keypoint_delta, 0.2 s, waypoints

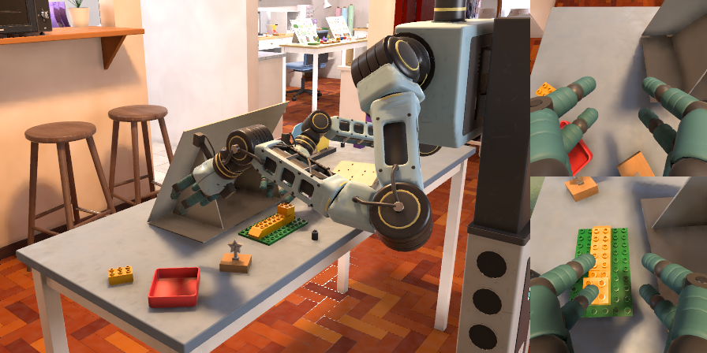R 26 475 1244, -49 63 -60, -77 1 64, 44, tips 19 -30 131, 19 30 131, -19 30 131, -19 -30 131. L -160 407 1033, -59 66 46, 62 1 78, 44, tips 19 30 131, 19 -30 131, -19 -30 131, -19 30 132. Base. Camera 1353, 0 33 94, 100 1 0

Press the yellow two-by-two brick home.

R513479489496501504502500498i500500500m500500500r500499501 L501499499500499500500499500t500500500i500500500m500500500r500500500 B500500500
